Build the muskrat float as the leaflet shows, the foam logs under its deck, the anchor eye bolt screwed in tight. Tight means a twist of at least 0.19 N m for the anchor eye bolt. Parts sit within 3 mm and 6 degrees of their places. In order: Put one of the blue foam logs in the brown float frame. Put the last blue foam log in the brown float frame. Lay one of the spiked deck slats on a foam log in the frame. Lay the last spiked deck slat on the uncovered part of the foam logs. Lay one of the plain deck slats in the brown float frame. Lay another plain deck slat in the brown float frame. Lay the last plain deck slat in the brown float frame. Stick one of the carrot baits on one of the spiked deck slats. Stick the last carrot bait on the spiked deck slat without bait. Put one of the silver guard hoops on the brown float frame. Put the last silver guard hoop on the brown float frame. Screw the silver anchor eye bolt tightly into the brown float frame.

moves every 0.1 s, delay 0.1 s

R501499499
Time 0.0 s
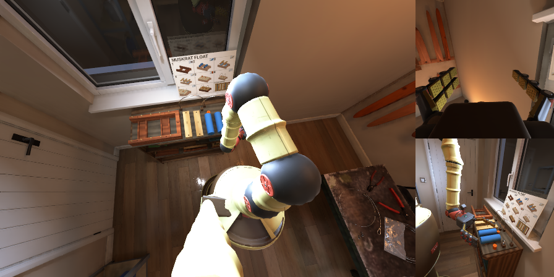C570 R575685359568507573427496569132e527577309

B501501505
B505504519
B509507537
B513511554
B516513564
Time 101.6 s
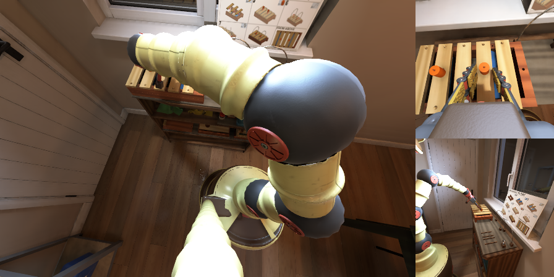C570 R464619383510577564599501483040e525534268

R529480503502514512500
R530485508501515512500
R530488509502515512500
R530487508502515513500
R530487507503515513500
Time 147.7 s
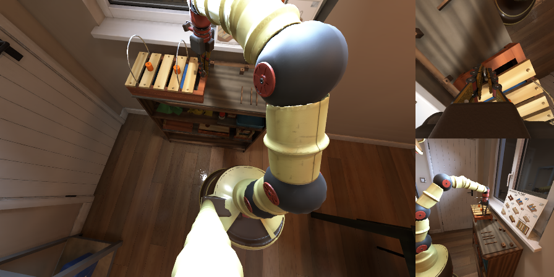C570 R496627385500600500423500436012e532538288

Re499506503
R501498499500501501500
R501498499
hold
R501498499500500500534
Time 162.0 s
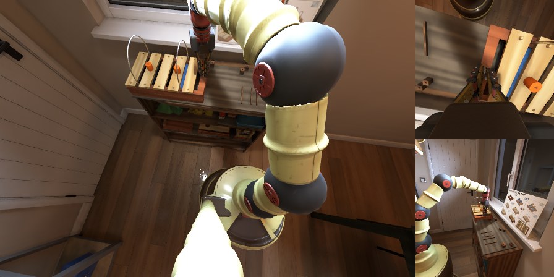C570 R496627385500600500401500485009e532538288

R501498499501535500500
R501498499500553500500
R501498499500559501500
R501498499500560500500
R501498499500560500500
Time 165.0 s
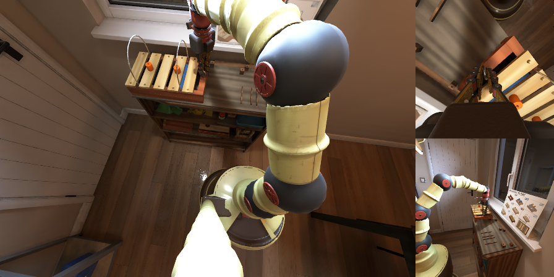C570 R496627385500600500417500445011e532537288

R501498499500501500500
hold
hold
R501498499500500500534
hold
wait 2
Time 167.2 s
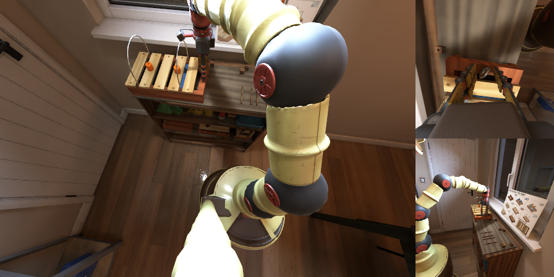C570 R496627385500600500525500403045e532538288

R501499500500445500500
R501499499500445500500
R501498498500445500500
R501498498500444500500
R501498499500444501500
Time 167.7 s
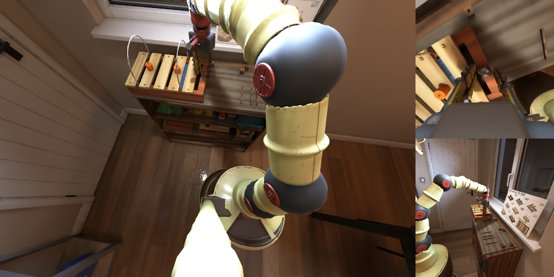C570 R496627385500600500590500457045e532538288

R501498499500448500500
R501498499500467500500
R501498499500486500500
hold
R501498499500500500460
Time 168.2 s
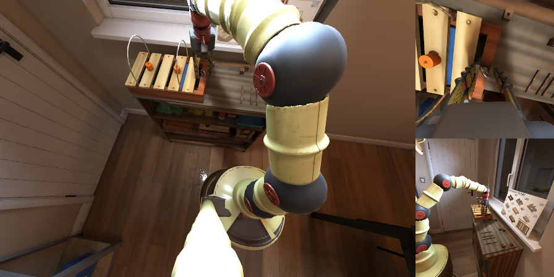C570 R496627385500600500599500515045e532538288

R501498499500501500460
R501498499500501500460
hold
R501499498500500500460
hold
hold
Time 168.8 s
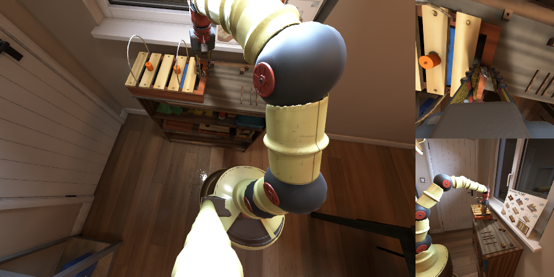C570 R496627385500600500599500515022e532538288

hold
hold
hold
R502497499501504500500
R502498499500523499500
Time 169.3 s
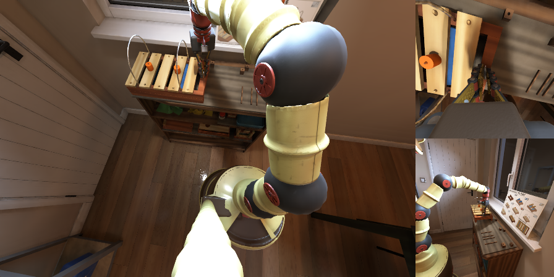C570 R496627385499600500599501515007e532538288

R502498499500544499500
R502498499500556499500
R502499499500559499500
R502499499500560499500
R502499499499560499500
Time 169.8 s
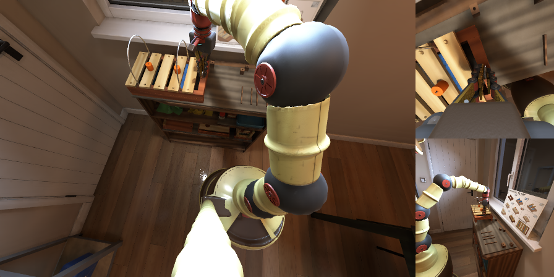C570 R496627385499600500585501447006e532538288

R502500499499560499500
R502500499499557499500
R502500499499546499500
R501500499499532500500
R501500499499521500500
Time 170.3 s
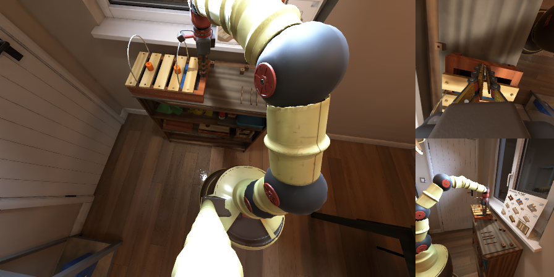C570 R496627385500600501501501400007e532537288

R501500499499515500500
R501500499499509500500
hold
hold
R501498499
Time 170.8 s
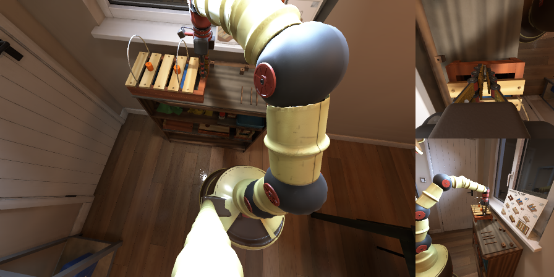C570 R496627385500600501484501401007e532538288

R501497499499501500519
hold
hold
hold
hold
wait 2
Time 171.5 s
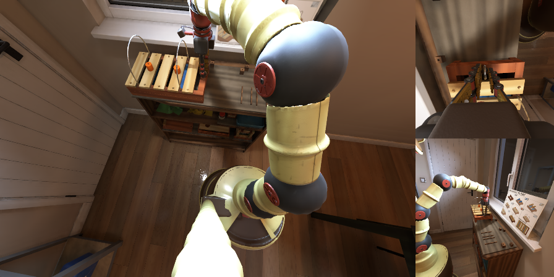C570 R496627385500600500484500401021e532538288

hold
R501495498
R501479499
R501461498501498499535
R497450493502486498500
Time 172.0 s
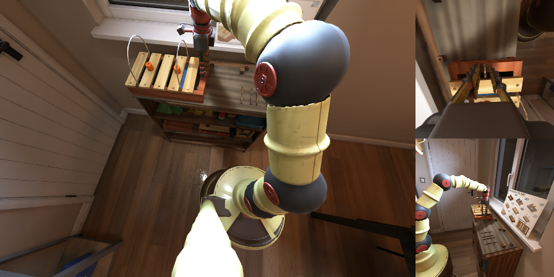C570 R496622385500600500483500401026e532537288

R492450486503472496500
R487455480505458493500
R485460476506449492500
R484464474506445491500
R485464475506445491500
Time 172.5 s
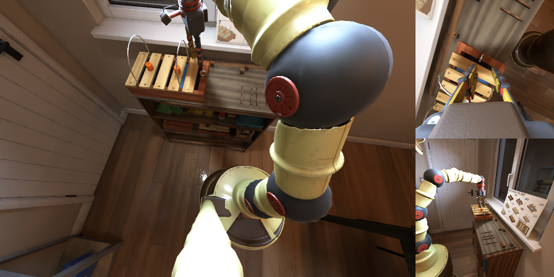C570 R490598376507599512554506416046e533530274

R484464475506445491500
R484465476506447492500
R488472481505458494500
R493481487503472496500
R496490493501485498500
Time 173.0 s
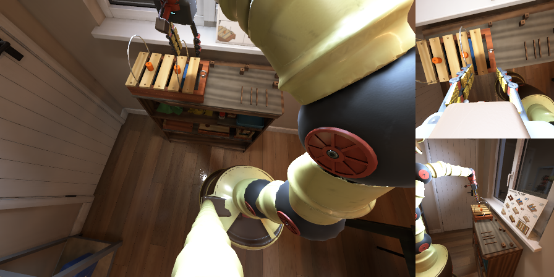C570 R483585367505596527597501476061e537527262

R498495497500493499500
R500497498
hold
hold
hold
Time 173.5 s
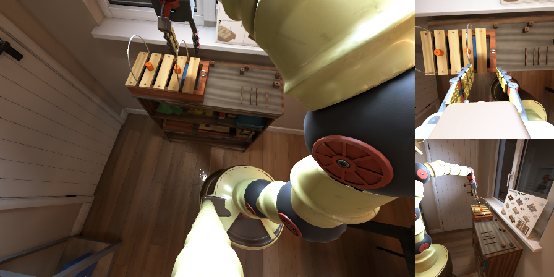C570 R482583366504596527599500486061e538526260

hold
hold
hold
hold
hold
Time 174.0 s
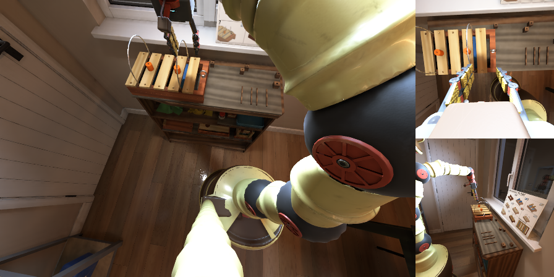C570 R482583366504596527599500486061e538526260

hold
hold
hold
hold
hold
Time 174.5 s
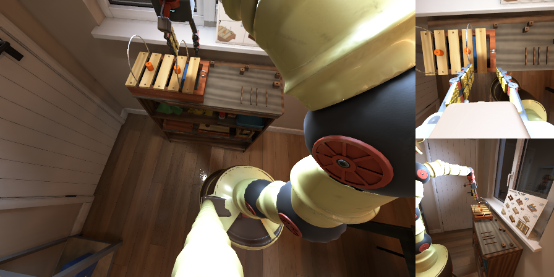C570 R482583366504596527599500486061e538526260

done
